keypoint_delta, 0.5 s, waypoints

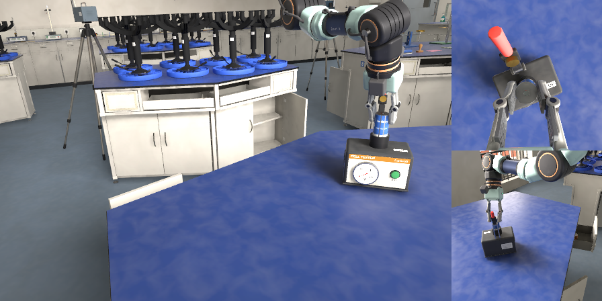R 369 247 775, 26 91 31, 78 0 -63, 32. Base. Camera 608, -2 39 92, 100 4 0

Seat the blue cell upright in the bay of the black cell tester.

R498514499511500494489500510 B500500500
